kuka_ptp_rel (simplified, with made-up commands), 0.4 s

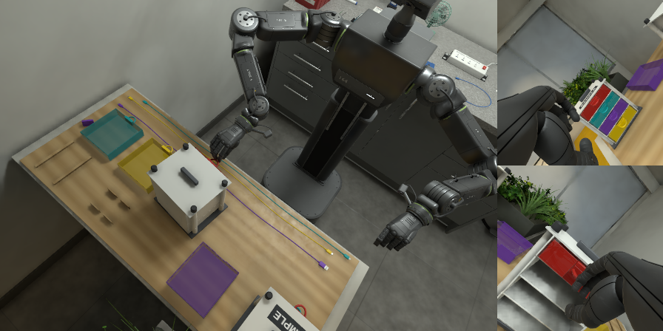R joints 92 48 -112 105 11 -58 100, 641 -204 172, 50 -4 -86, 86 -8 50, 16, tips 12 25 104, 18 54 105, 4 53 105, -10 54 102, -23 56 91. L joints 45 69 -39 109 51 -39 21, 601 316 256, 51 -3 -86, -81 32 -49, 15, tips 14 -20 90, 14 -59 91, 5 -37 62, -8 -34 55, -18 -33 50. Torso joints 799. Base. Camera 1065 98 1010, -47 -22 -85, -61 78 14

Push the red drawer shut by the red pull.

R: PTP_REL {A1 -0.22, A2 -0.57, A3 0.34, A4 -1.56, A5 0.33, A6 0.93, A7 -0.41}
R: GRIP(16.4)
R: SET_middle({middle_x -1.0, middle_y 1.1, middle_z -0.1})
L: GRIP(15.2)
